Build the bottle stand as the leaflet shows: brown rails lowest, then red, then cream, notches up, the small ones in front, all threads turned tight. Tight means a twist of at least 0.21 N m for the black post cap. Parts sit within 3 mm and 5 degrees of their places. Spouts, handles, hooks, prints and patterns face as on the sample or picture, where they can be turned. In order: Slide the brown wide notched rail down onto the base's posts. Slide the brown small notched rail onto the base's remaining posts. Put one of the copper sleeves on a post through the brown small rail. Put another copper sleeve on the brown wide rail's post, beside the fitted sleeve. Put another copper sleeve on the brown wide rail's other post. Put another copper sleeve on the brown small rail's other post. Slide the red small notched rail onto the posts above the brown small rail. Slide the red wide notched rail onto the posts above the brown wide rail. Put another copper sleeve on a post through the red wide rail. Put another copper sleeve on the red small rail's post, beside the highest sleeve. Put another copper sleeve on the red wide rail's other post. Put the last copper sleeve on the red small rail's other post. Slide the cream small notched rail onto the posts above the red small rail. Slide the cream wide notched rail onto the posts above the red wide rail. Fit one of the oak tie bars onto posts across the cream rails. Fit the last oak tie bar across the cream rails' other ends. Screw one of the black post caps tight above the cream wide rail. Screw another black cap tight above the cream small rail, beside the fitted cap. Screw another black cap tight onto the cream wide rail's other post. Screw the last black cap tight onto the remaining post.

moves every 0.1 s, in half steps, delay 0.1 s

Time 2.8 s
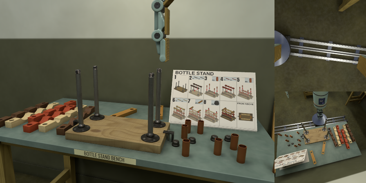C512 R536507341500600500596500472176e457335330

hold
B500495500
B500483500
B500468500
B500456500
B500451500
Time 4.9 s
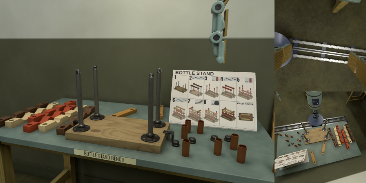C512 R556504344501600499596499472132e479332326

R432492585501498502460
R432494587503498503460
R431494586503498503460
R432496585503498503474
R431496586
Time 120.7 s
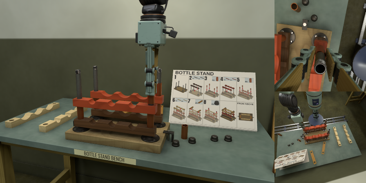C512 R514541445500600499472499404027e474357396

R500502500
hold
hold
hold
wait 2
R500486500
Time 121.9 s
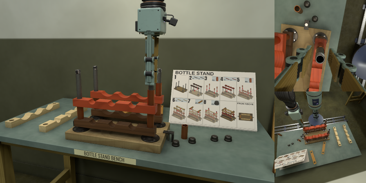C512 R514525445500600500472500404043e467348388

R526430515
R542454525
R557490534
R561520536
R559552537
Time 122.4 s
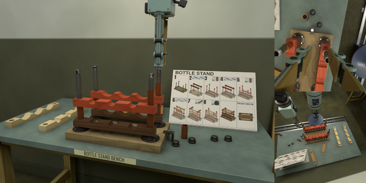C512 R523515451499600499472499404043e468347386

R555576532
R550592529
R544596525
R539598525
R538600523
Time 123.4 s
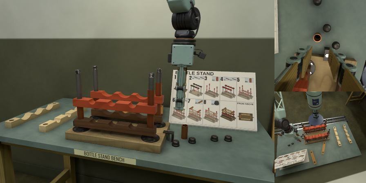C512 R547563464498600499472498404043e495386409

R519568510
R511548504
R504532502
R501514502
hold
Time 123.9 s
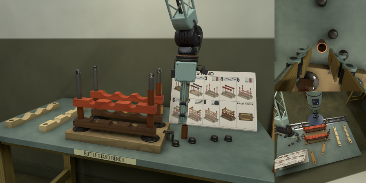C512 R550577466499600499472499404043e501399414

hold
hold
R505500496
R509500492
R511500491
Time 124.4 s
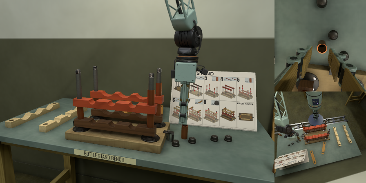C512 R551577466500600500472500404043e502399414

R508500494
hold
R502500499
hold
hold
R499512498
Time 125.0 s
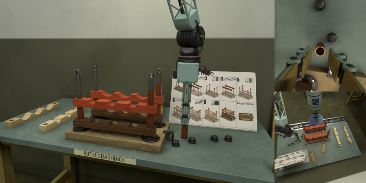C512 R552577465500600500472500404043e503399413

R499524498
R500536500
R501538502
R501532502
R500520500502500499474
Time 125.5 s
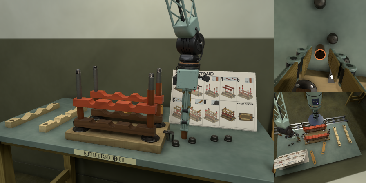C512 R552585465499600500472499404043e504404415

R499508498
R500504500
hold
R500500500
hold
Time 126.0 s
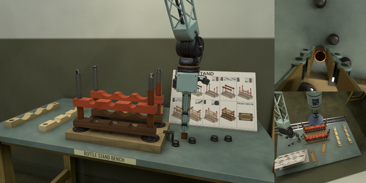C512 R552587465500600500472500404027e505406415

hold
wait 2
R500486500
R500468500
R500438500
R498416501498500501500
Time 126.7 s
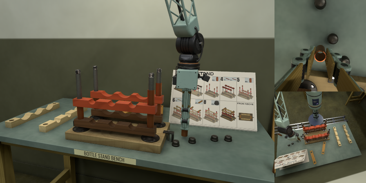C512 R552582465500600501472501404027e504403415

R493398501
R488394505
R484394506
R479394507
R475398510
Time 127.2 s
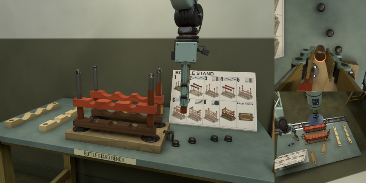C512 R550554466501600501472501404027e496384408

R471398511
R468398511
R465400514
R459402516
R454404517
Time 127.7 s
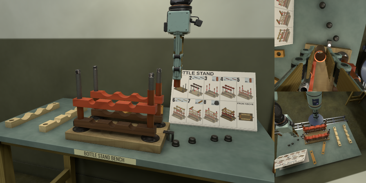C512 R541527469501600501472501404027e483367401

R448408519
R440418524
R426430527
R416440531
R410456533
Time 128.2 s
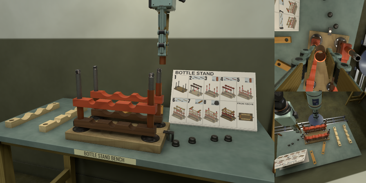C512 R522503476501600500472501404027e465352396

R406474537
R401490538
R398498537
R398502537
R398504537
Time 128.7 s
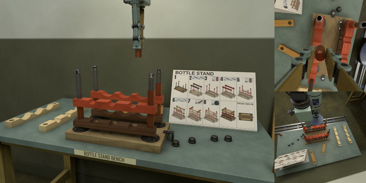C512 R498499485501600500472500404027e452348399

R398504537
R400502536
R401502538
R401504538
R401508538
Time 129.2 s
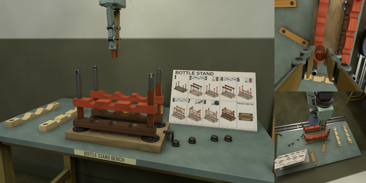C512 R468500496501600500472500404027e436347405

R404512535
R421518529
R441524523
R465526514
R485522504
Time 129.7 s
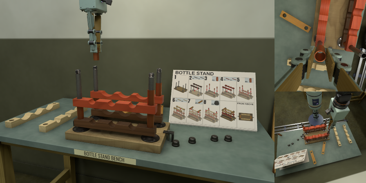C512 R449505503501600499472500404027e427350411

R497512500
hold
hold
R500512500
R500526500
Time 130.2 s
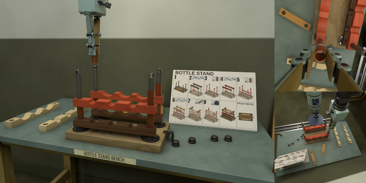C512 R448507503500600500472500404027e427351412

R501528502
R500516500
R500506500
hold
hold
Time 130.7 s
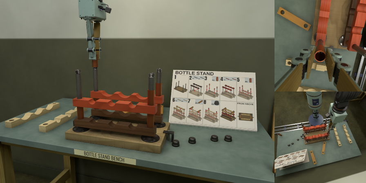C512 R448512503500600500472500404027e428353414

hold
R500512500
R500530500
R500556500
R500576500
R500586500
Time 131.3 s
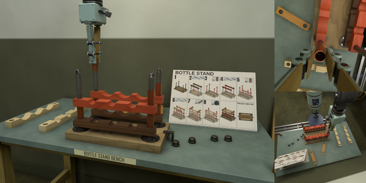C512 R448519503499600500472499404027e428356418

R500584500
R499570498
R499556498
R500534500
R500520500502500499516
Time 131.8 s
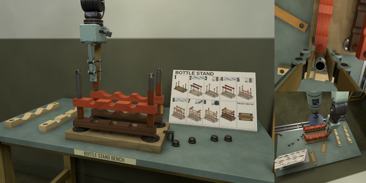C512 R448540503499600500472499404027e431366428

R500510500
R500502500
hold
hold
hold
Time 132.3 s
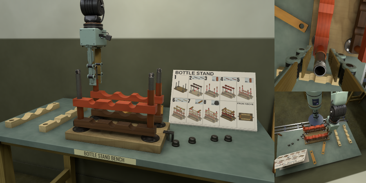C512 R448543503500600500472500404044e431368429

hold
hold
R500484500
R500464500
R500434500
R502414499
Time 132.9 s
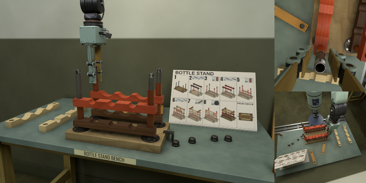C512 R448537503500600501472501404044e430363425

R507406496
R515410490498500501500
R539428475
R565444459
R584464448
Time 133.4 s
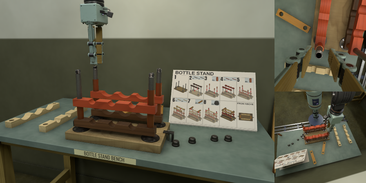C512 R452516501500600501472501404044e430353414

R592480445
R596492444
R596496441
R595500442
R595498442
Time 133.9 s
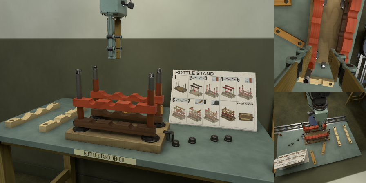C512 R477510486499600501472501404044e443348403

R596498444
R595498442
R595504442
R595510442
R593520443
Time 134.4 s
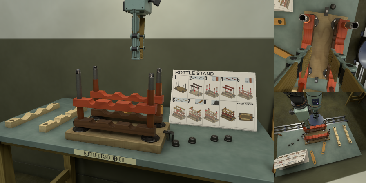C512 R505510469498600501472501404044e460347393

R592528445
R590534446
R590538446
R590538446
R590538446
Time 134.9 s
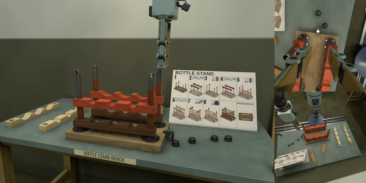C512 R530518453498600501472500404044e476353389

R590540446
R589540447
R589542447
R589542447
R589542447
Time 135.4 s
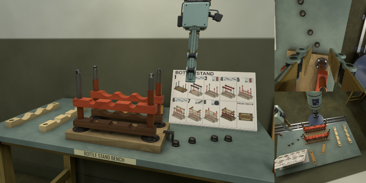C512 R552528440498600501472500404044e490360385

R589542447
R589544447
R589546447
R587548449
R586550450
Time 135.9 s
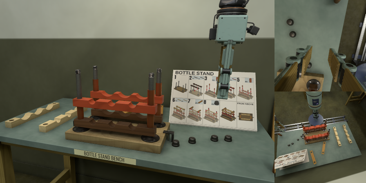C512 R576539425498600500472500404044e508372379

R586552450
R584556451
R580560452
R578564453
R574572457
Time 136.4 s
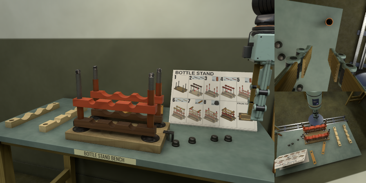C512 R599554412498600500472500404044e525388372

R566576464
R549576472
R534568482
R518550490
R506532498
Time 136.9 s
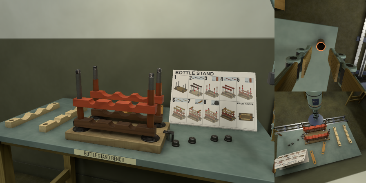C512 R614573402497600500472500404044e538406368

R498514501
hold
R501500502
hold
R501502502
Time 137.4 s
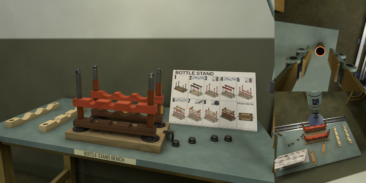C512 R615577402499600500472500404044e539409369

R500512500
R500524500
R500536500
R500538500
R500530500
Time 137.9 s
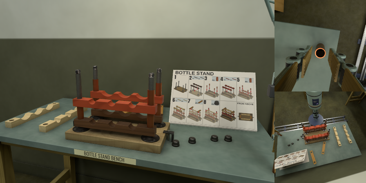C512 R615582402499600500472500404044e541412369

R500520500499500498474
R500510500
R500504500
hold
hold
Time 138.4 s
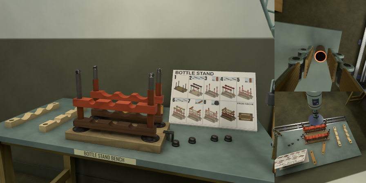C512 R615587402500600499472499404029e542416370

hold
hold
hold
R500486500
R500468500
R496438501
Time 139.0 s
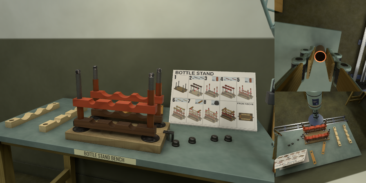C512 R615585402500600500472500404027e541415370

R490420503
R471410511
R451414520500500503500
R434422526
R423426530
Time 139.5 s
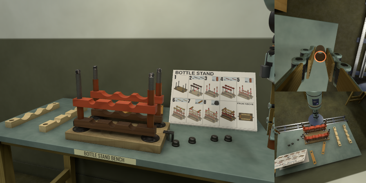C512 R607563405501600500472501404027e533397369

R419432531
R418434529
R418434529
R419434531
R419434531
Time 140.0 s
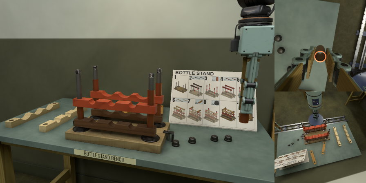C512 R586545413502600500472501404027e516376372

R417436532
R417436532
R417436532
R416438531
R415440532
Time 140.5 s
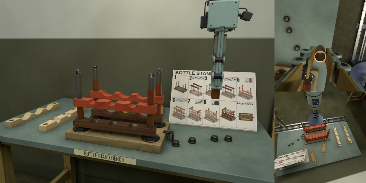C512 R564527421502600500472501404027e497359374

R412444534
R409450534
R406456534
R406458537
R404464538
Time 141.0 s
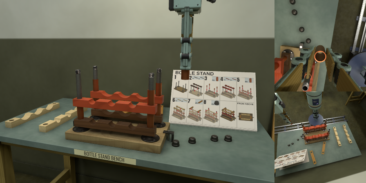C512 R539513430501600500472500404027e478346374

R401468538
R400474536
R398478537
R400484539
R398486537
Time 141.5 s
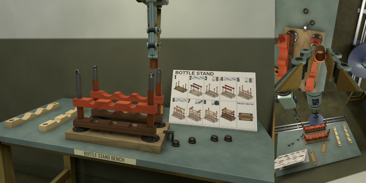C512 R510505441502600500472500404027e456336376

R397490539
R397494539
R398498540
R397500539
R395502540
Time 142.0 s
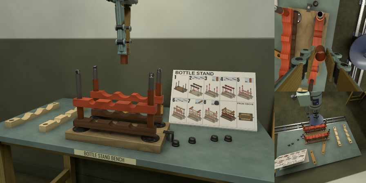C512 R482503451502600499472500404027e441333380

R395502540
R397502539
R397504539
R397506539
R401508538
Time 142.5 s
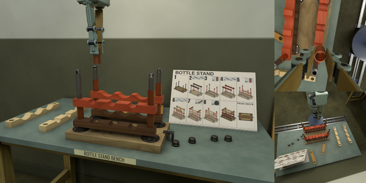C512 R454504461502600499472500404027e428333385

R413508533
R429510527
R453512518
R475512510
R490508503500500503500
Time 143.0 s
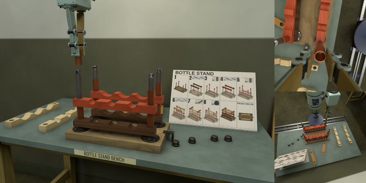C512 R438507467501600499472500404027e421335390

hold
hold
hold
R498514501
R498526501
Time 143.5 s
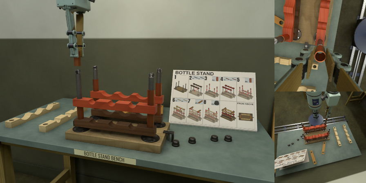C512 R438507467500600499472499404027e421335390

R501528502
R502516499
R500508500
hold
hold
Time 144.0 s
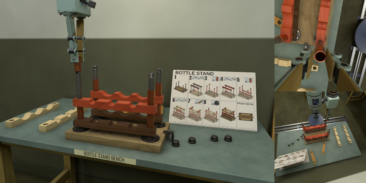C512 R438512467500600499472499404027e422337394

hold
R500512500
R500530500
R500556500
R500574500
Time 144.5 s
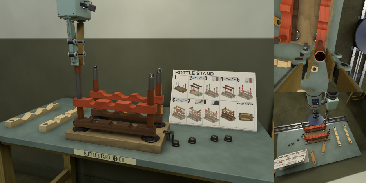C512 R438517467500600499472499404027e422339396

R500586500
R500584500
R499570498
R499554498
R500534500
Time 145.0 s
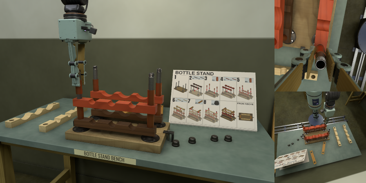C512 R438540467500600499472499404027e426351413

R500520500500500500516
R502508499
R500502500
hold
R500500500
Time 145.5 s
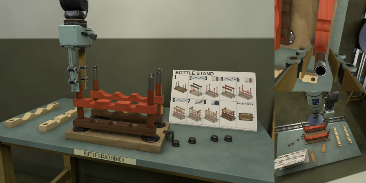C512 R438542467500600499472499404043e426353415

hold
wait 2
R500486500
R500468500
R500440500
R498420501
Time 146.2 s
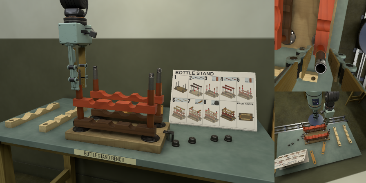C512 R438539467500600499472499404043e425351413

R497406503500498500500
R495408507500492500500
R490428519498484501500
R482448528498476501500
R477468538497468500500
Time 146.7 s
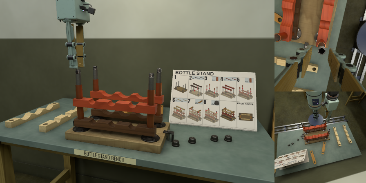C512 R436515470500600500480500402043e420339397

R471480540497464500500
R470496543500464500500
R472510544501464502500
R472526544501464502500
R470544546501464502500
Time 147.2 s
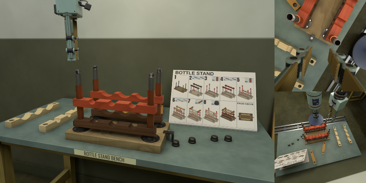C512 R429512480500600499510499401043e417341401

R470560546501464502500
R469570547503464500500
R470582548503464500500
R470588546504466502512
R470594546504468502500
